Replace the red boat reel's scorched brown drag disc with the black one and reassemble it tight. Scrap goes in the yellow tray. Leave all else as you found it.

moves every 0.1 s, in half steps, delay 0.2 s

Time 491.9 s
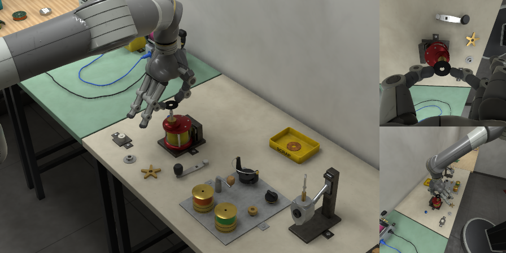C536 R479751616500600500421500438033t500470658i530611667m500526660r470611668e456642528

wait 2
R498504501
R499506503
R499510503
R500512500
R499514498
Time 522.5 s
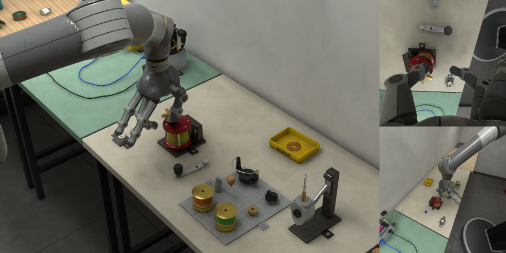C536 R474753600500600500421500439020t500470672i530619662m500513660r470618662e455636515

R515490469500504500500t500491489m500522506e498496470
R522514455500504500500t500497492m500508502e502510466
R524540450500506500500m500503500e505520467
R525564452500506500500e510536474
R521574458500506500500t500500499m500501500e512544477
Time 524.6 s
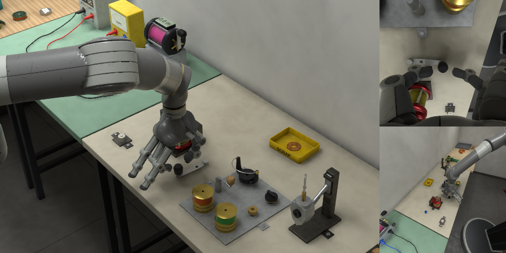C536 R483780582500600500418500443042t500466658i530625657m500531660r470624657e460653506

R500510500e502512499
Re501508497
hold
R500500500
hold
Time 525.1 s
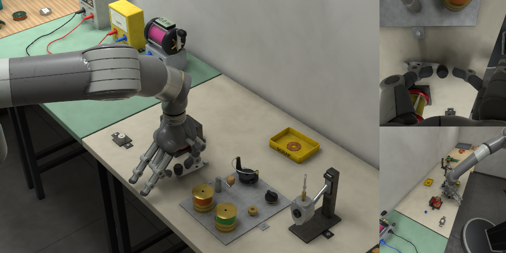C536 R483783582500600500418500443042t500466658i530625657m500531660r470624657e460656506

Rt500505500m500496500
Rt500513500m500488500
Rm500488500
Rt500510500m500489500
Rt500496500m500499500
Rt500497498i500498501m500495497r500498502
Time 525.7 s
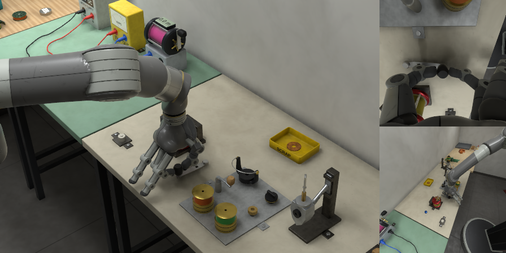C536 R483783582500600500418500443022t500476659i530625657m500522661r470624657e460656506

Rt500501497i500495505m500491495r500493506
Rt500505496i500493506m500490494
Ri500492506m500492496r500492506
R500498500t500508497i500492506m500490496r500492506
R500496500t500507498i500492506r500492506
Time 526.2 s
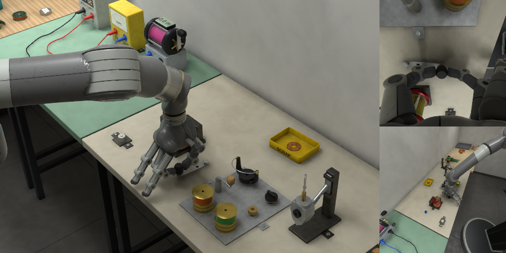C536 R483783582500600500418500443022t500474657i530618663m500519659r470617663e460656506

R500492500i500492505r500492505
R500488500i500492505r500492505
R500486500i500492505m500489496r500492505
R500482500500496500500i500492505r500492505
R501464502500486500500
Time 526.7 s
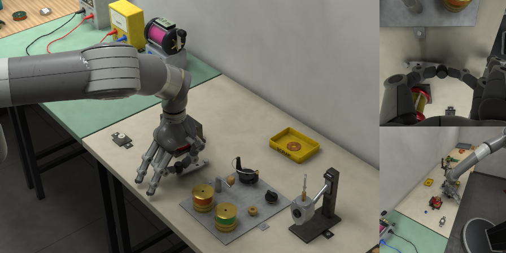C536 R483781582500600500418500443021t500475657i530605671m500519659r470605671e460654506

R500446504500476500500
R501434506500462500500e493472484
R501432508500450500500e493480479
R503434512500442500500e495486483
R502438514499440503500e496492486
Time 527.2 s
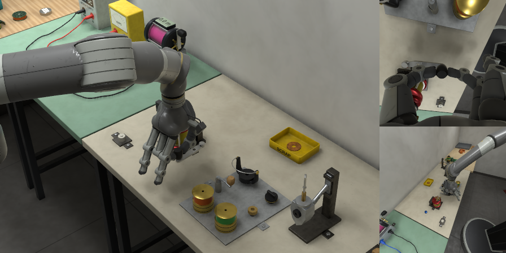C536 R484766584501600500437500422021t500475657i530600675m500519660r470599675e458647502

R505440515498440501500
R506442519500438500500
R505442526500438500500
R507444530500440500500e502506505
R508450534500440500500
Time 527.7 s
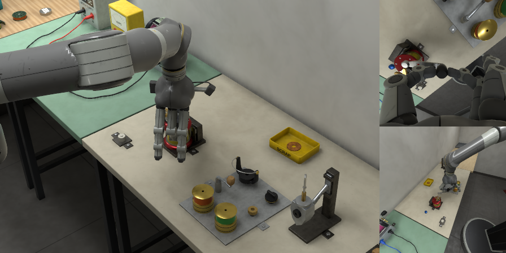C536 R485748590500600500498500400021t500475657i530599675m500519660r470599675e457644501

R510458537501438502500
R511472543501440502500
R511488545500444500500e509528535
R509512540500456500500e510540533
R506528528500468500500e508540523
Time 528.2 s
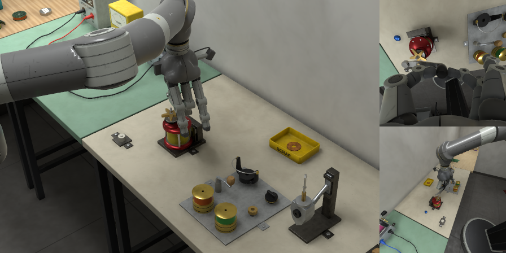C536 R488740601500600500552500415021t500475657i530599675m500519660r470599675e459649508

R503528516502482499500
R501520506
hold
R500502500500500500500
hold
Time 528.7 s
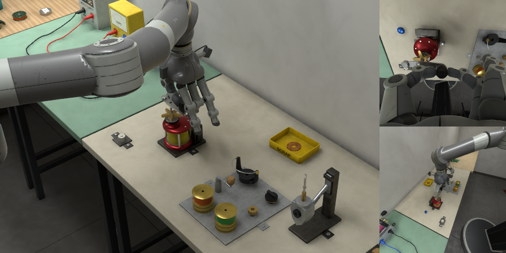C536 R489746604500600500561500421021t500475657i530599675m500519660r470599675e460656511

hold
hold
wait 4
R499504498
R500510496
R500512496
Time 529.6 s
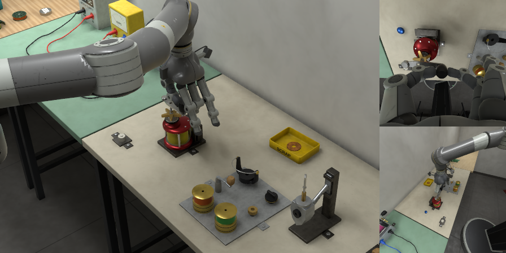C536 R489746604500600500561500421021t500475657i530599675m500519660r470599675e460656511

R499510498
R498510501
R498510501
R500510500
R500508500
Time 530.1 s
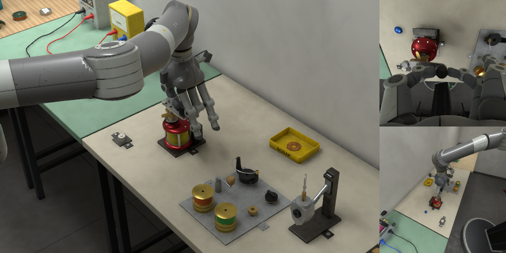C536 R488749603499600500561500421021t500475657i530599675m500519660r470599675e461658511

R500508500
R500506500
R500506500
R500504500
hold
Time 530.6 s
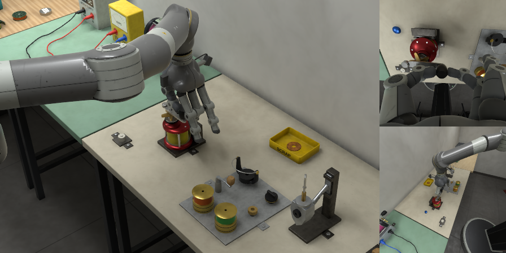C536 R489752603500600500561500421021t500475657i530599675m500519660r470599675e461659512

hold
Rt500505498m500492496r500499500
Rt500502500m500497499
Rt500499500m500501500r500501500
R500498500t500498500m500502500r500501500
R500492500t500496500m500503500
R500482500t500495500m500503500
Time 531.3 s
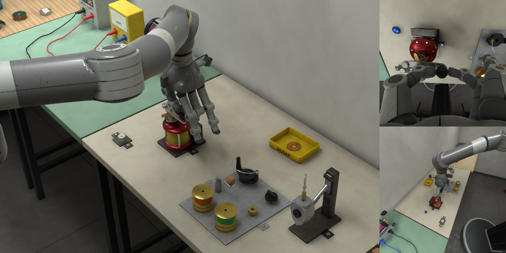C536 R489752603499600500561500421025t500473658i530599675m500521660r470600675e461659512

R497468503t500492500i500512493m500511499r500512493e498484501
R496454511499504498500t500495500i500515491m500509500r500514491e497478503
R491444530500514500500i500514491m500506500r500512492
R486440552500528500500i500509493r500513490
R480452573500544500500i500506495r500514488
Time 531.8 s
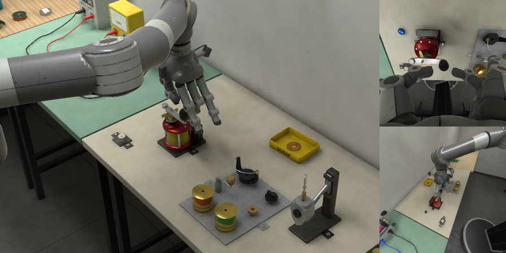C536 R488742606500600500557500418041t500467657i530613667m500531660r470610669e460653513

R476468585500556500500i500505496r500512490
R475488592500564500500i500506495r500508493e484480592
R475508592500564500500r500503497e482496593
R475532588500564500500i500505496r500505496e481508590
R478550578500566500500i500505496e480518583
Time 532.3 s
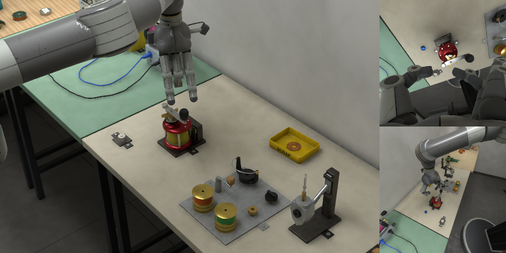C536 R481736632499600500501500400042t500466658i530618662m500531660r470621661e456645536

R482568563501566497500i500505496e482528574
R488582551501564497500i500503497e483538560
R490590537502562499500e487546550
R492596527502560499500
R497596517501552497500
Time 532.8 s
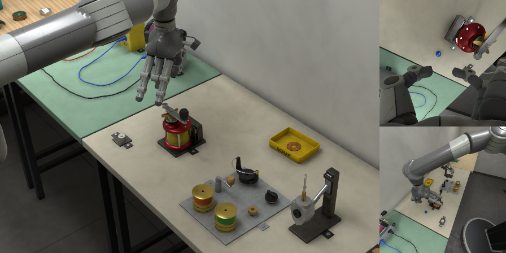C536 R476755646499600499447499415042t500466658i530624658m500531660r470623658e450654557

R498590510501540497500
R497570503502526499500
R498546501502516499500
R500520500
hold
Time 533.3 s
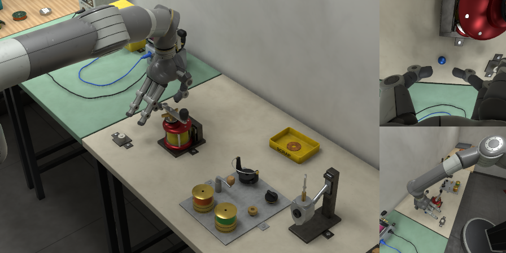C536 R476776649500600500421500439042t500466658i530624657m500531660r470623658e448665564

R501500497500500500500
hold
R500500500
hold
hold
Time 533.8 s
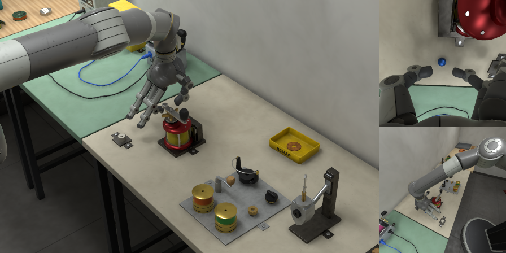C536 R476776649500600500421500439042t500466658i530624657m500531660r470623658e448665564

hold
R501510502t500502500m500499500r500501499
R501522502t500504499i500497502m500495498r500499500
R501530502t500502500i500501500m500499500r500501499
R500530500t500504499i500498502m500495498r500501499
R500528500t500502501i500502499m500498501r500504496
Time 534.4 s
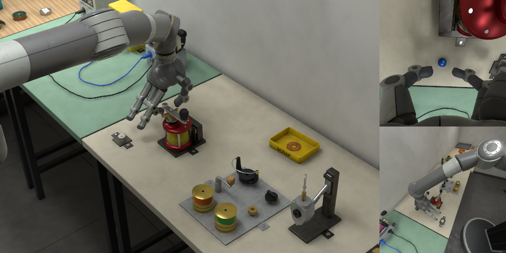C536 R476779650500600500421500439037t500468657i530623658m500529659r470621661e447669565

R500524500t500501500i500500501m500497500r500503497
R498516501t500501500i500501499m500500501r500504496
R498510501t500502499i500499501m500497499r500504497
Rt500501501i500502498m500501501r500505496
Rt500500501r500505496
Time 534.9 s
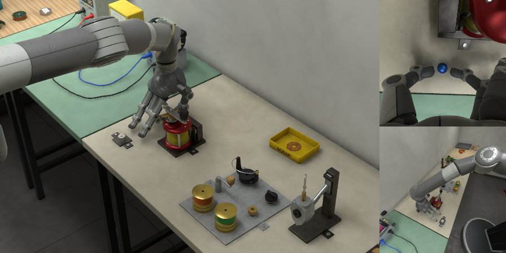C536 R476786650500600500421500439033t500470657i530623659m500526659r470620661e446673567

Ri500502498r500502498
Ri500502498
Rt500504500i500502498m500496500
Rt500512500m500488500
Rt500512500m500488500
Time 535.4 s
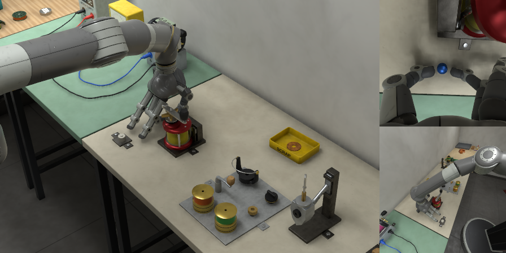C536 R476786650500600500421500439033t500471658i530622659m500527660r470624657e446673566

Rt500500499i500502498m500498499
Rt500501498i500500499m500497497r500496503
Ri500498501r500494505
Rt500503498i500498501m500496498r500492506
R500498500i500499500m500495498r500493505
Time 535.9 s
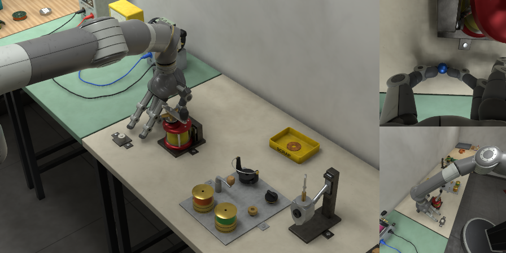C536 R476786650500600500421500439018t500478658i530620662m500519659r470622659e446673566

R500496500t500504499i500501499m500494498r500493505
R500492500t500504498i500502499m500493497r500494504
R500490500t500505498i500502499m500492497r500494504
R500486500t500506497i500501499m500491496r500494504
R500478500i500498501r500494504
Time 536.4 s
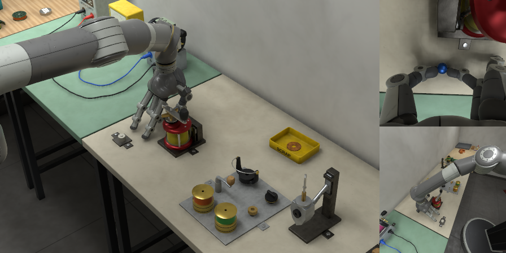C536 R476785650500600500421500439017t500478658i530614666m500518660r470611667e446672566

R500454496t500507497i500498501m500490495r500493504
R501430488i500499500m500489495r500493504
R503412477t500508496i500501499m500488494r500492504e518438461
R503404463r500493504
R505408447
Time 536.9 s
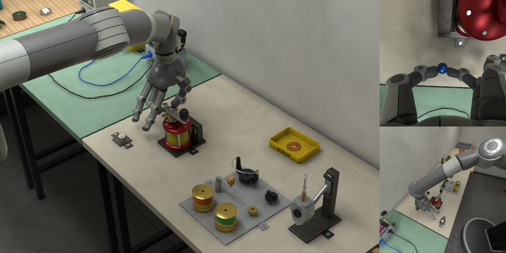C536 R476770647500600500421501439017t500478658i530605672m500518660r470601673e449660561

R506418434i500504497r500497502
R507434418
R510450408
R509472413e511462421
R508490424e509480432
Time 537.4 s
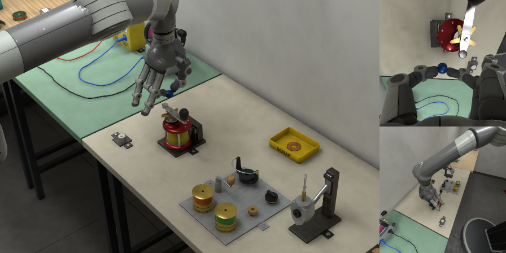C536 R478749628501600501421501439017t500478658i530602674m500518660r470596676e453639541

R506502449
R502506475
R499506492
hold
hold
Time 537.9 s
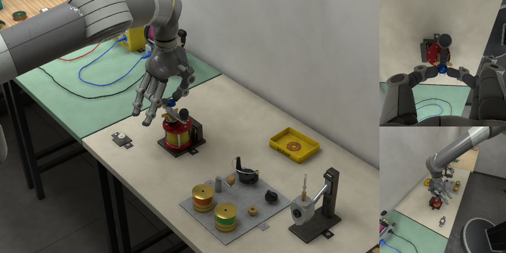C536 R479749616500600500421500439017t500478658i530602674m500518660r470596676e454636530

hold
R500500500
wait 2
R500502500
R498506501
R498510501
R500512500
R502510499
